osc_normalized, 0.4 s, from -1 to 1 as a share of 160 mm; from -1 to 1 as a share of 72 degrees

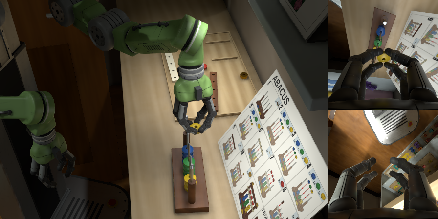R 168 -186 43, 0 0 -100, 46 89 0, 30, tips 18 -23 146, 18 23 147, -18 23 147, -18 -23 147. L 534 -54 198, 10 -14 -98, 83 56 0, 3, tips 19 11 144, 18 -8 143, -18 -8 144, -18 10 145. Base. Camera 721 -855 982, -24 71 -66, 96 29 -4

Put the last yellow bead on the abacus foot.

[0.002, -0.005, -0.002, 0.002, 0.000, 0.000, 0.52, 0.000, 0.000, 0.000, 0.000, 0.000, 0.000, 0.000, 0.000, 0.000, 0.000, 0.000, 0.000, 0.031, -0.360, -0.027, -0.004, 0.000, -0.071, 1.00, 0.000, 0.000, 0.000, 0.000, 0.000, 0.000, 0.000, 0.000, 0.000, 0.000, 0.000, 0.000, 0.000, 0.000, 0.000]
